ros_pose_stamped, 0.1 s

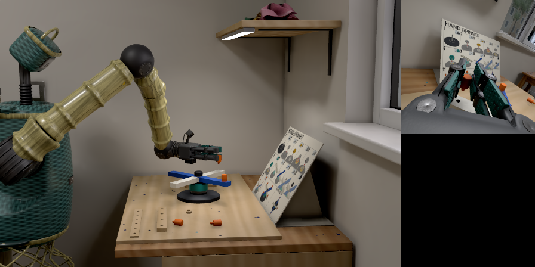R 733 127 163, 90 -44 -1, -44 -90 0, 18. Camera 696 -1839 519, -1 99 -14, 100 1 -1
pose: {position: {x: 0.7332, y: 0.1266, z: 0.1632}, orientation: {x: 0.692, y: -0.160, z: 0.686, w: 0.159}}
gripper: {position: 0.0183}

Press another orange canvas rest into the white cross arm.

pose: {position: {x: 0.7325, y: 0.1293, z: 0.1470}, orientation: {x: 0.689, y: -0.153, z: 0.691, w: 0.154}}
gripper: {position: 0.0105}
